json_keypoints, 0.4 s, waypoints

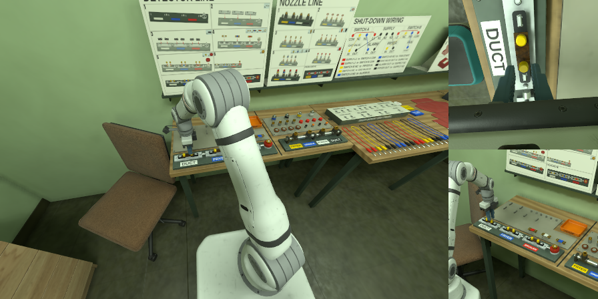R 572 233 54, 1 1 -100, 100 5 1, 22. Camera 3 138 627, 69 -11 -72, -15 -99 0
{"arm": {"points": [571.0, 232.6, 173.9, 550.9, 232.2, 53.8, 592.6, 234.3, 54.0]}}

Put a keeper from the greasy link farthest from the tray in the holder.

{"arm": {"points": [571.3, 232.7, 151.8, 551.2, 232.2, 31.6, 592.9, 234.3, 31.9]}}
